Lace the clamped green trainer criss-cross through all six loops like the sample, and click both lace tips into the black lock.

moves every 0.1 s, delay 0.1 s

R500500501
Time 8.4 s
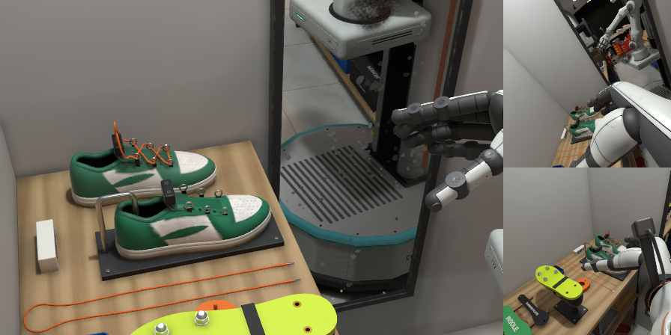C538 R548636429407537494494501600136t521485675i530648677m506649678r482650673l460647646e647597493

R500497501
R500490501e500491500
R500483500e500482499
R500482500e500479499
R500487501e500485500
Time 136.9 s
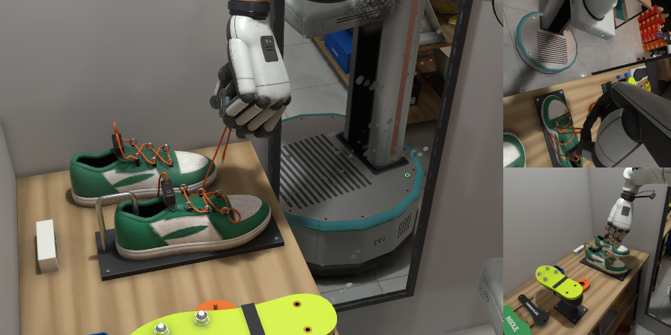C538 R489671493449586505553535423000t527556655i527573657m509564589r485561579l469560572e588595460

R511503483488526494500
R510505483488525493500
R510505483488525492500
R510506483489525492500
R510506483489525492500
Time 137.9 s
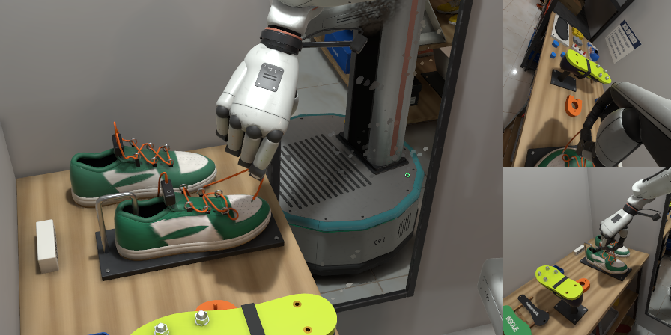C538 R501680474487599504464499407000t526556655i527573657m509564589r485561579l469560572e601588453

R504502496
hold
Rt499512493i502488493
Rt499508496i502492496
hold
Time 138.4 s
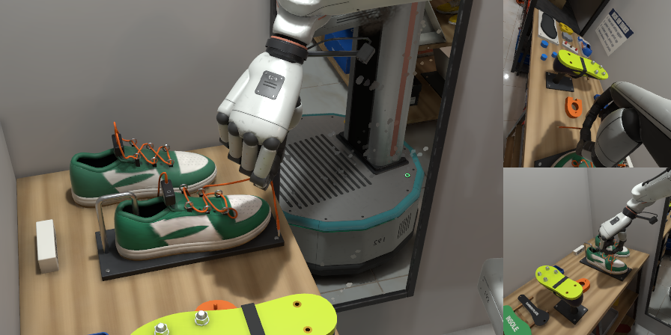C538 R502680473489599504459499409000t528555656i531572657m509564589r485561579l469560572e602588452

hold
R500499500i499492495
hold
hold
hold
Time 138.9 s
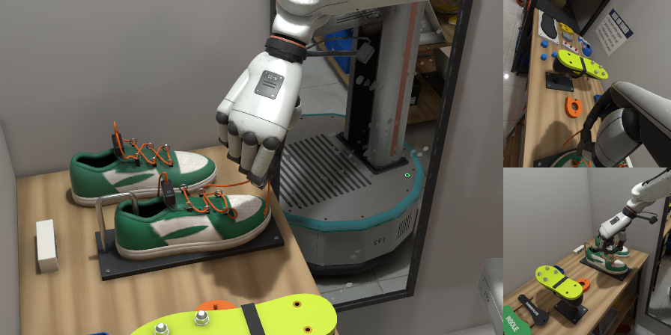C538 R502680473489599504460499409000t526555656i527573657m509564589r485561579l469560572e602588452

hold
R501501500500501499500
R502508495500507495500
R503517491500513490500
R503524489500512491500
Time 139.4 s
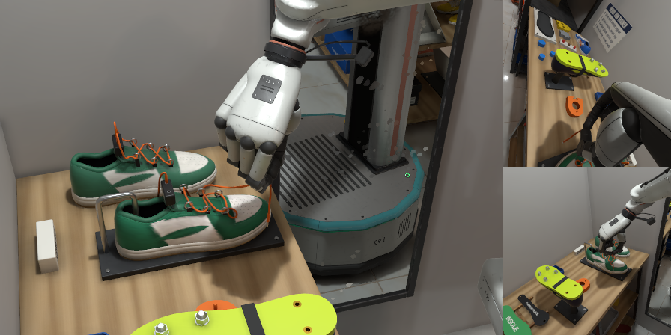C538 R502684471498600504450502413000t526555656i527573657m509564589r485561579l469560572e601588452

R502528491501508495500t500510494i502490494
R502529491501504498500t500512493i502489493
R501529492t500513492i503487492
R496526494t500515492i503486491
R489523496t500516491i503485490
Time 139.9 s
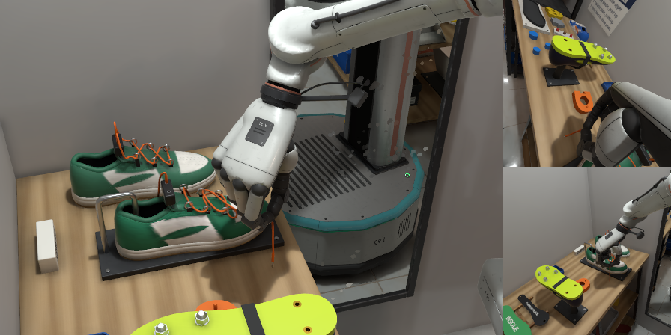C538 R502700467504600505444506417000t526556656i527573657m509564589r485561579l469560572e597590453

R486521496
R486522496
R486521496t500516491
R485520496
R483519496
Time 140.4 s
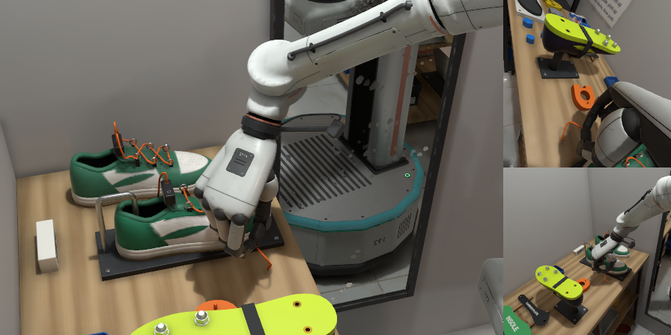C538 R494712465504600505445506417000t527556655i528573657m509564589r485561579l469560572e586595456

R482518495
R482516494
R481515494
R480515495
R481515495
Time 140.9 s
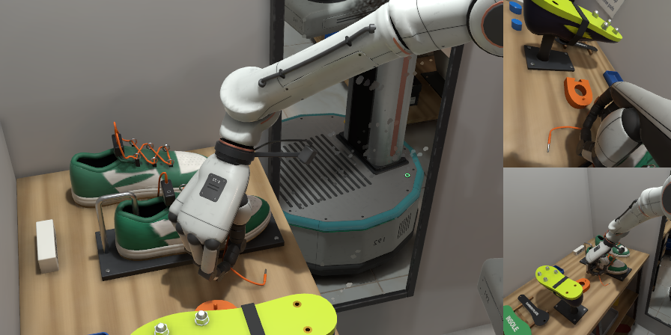C538 R484721463504600505445506417000t527556655i528573657m509564589r485561579l469560572e577600457

R483513494
R486510495l500500501
R492506497t499510494i501492494m500499504r500499502l501499502
Rt498499497i498506498m500497510r500497509l502497507
Rt498492499i497515500m499500511r500498509l502496510
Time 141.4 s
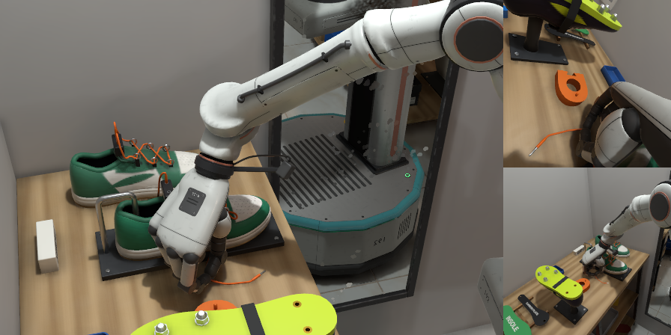C538 R476726462503600505444506417000t526554655i528572655m509562593r485560582l469558574e570606459

Rt498492500i497516501m499501510r500498511l501498509
Rm500500507l500499505
R501498500m500499505r500499504l500500503
Rr500499502
R501497500i500499500
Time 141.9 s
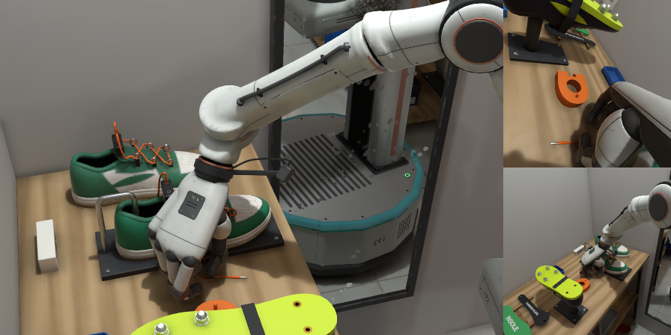C538 R476727461503600505444505417008t524545655i525588656m509562605r486557593l469556584e570606458

R502490501i500499500
R505483501
R515484503
R526489506
R532493507
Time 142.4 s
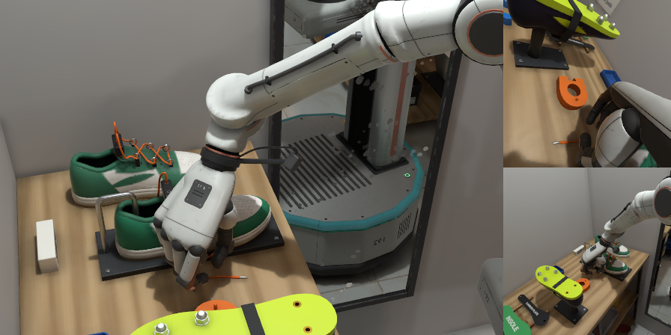C538 R482721462503600505444505417008t524545655i525588657m509562605r486557594l470556584e576601457

R530495507
R525497506
R519497504
R511498502
hold
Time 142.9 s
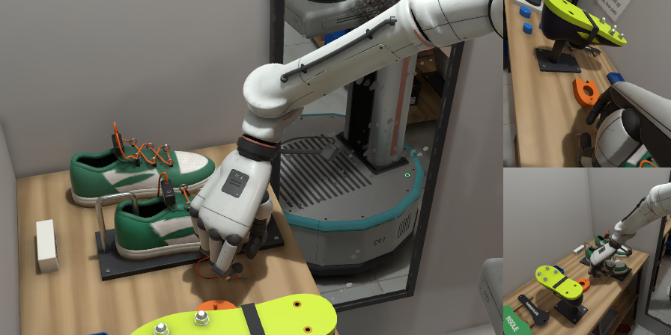C538 R494719464502600505444505417008t524545655i525588657m509562605r486557594l470556584e584596457

R501500500
hold
R500500500500499500500
R495505500498494501500
R491512500497490501500
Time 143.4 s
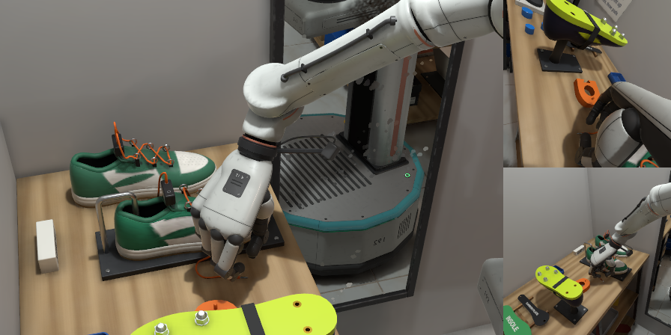C538 R493720464502600504446505416008t524545655i525588657m509562605r486557594l470556584e583596457

R488515500497490501500
R489515500497492501500
R493514500498495501500
R497513500
R500507500
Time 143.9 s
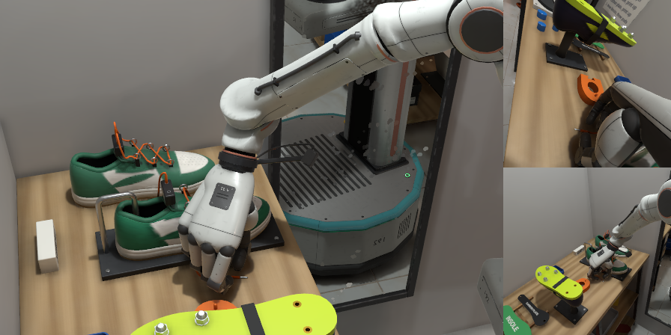C538 R488728464501600500459500409008t524546655i525588656m509562605r486557594l470556584e572605462

hold
Rt500505500i500496501
hold
hold
Rt500503500i500496501
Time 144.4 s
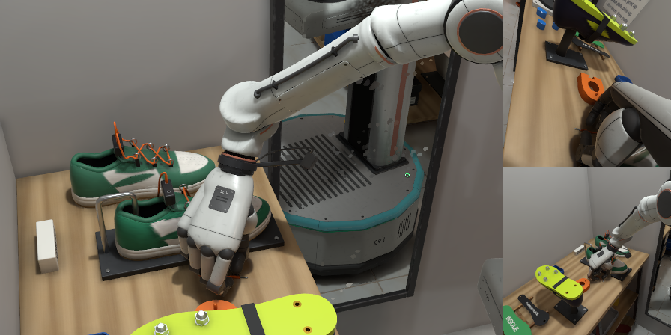C538 R487729464500600500458500409001t524550654i525584656m509562605r486557594l470556584e572605462

Ri500496501
Rt500502500i500496501
Rt500503500i500496501
Rt500504500i500496501
Rt500504500i500496501
